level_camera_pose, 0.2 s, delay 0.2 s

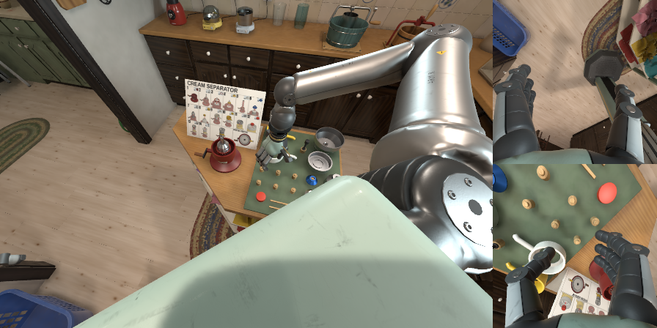R 107 578 388, -1 100 -1, -87 -1 -49, 63, tips 0 -41 145, 23 39 147, 0 40 147, -23 39 147. L -525 374 -21, 0 100 0, 88 0 48, 126, tips 0 76 145, 23 -74 147, 0 -74 147, -23 -74 147. Base. Head -29 57. Camera 738, 0 84 54, 100 0 0
R527645347499600499413499451063t500500500i500500500m500500500r500500500 L369593245500600500588500548126t500500500i500500500m500500500r500500500 B500500500 E500500

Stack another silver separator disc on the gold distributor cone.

R548654336499600499414499449063
